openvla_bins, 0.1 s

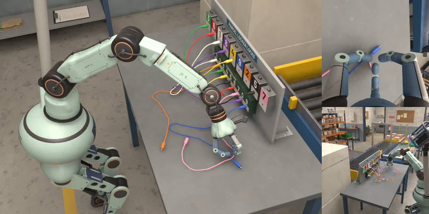R 276 180 1507, 38 90 22, -49 40 -78, 17, tips 0 -16 133, 14 8 133, -14 8 132. Base. Camera 2088, -6 -72 -70

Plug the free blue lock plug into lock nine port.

133 136 125 128 127 127 38 128 125 128 131 130 128 126 130 128 128 128 128
